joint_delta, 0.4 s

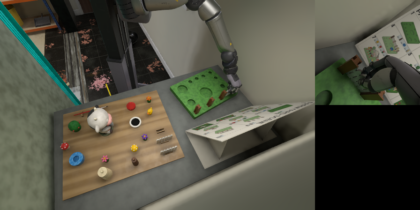R joints 106 0 -13 66 -50 -20 90, 627 -291 68, -1 -2 -100, 68 -73 1, 1, tips 13 31 104, 20 45 105, 4 44 105, -8 37 47. Torso joints 825. Base. Camera 309 -852 702, -8 53 -84, 99 17 1

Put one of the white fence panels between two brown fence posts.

R499500500499500499500505t500497500i500503500m500503500r500500500 B500500500
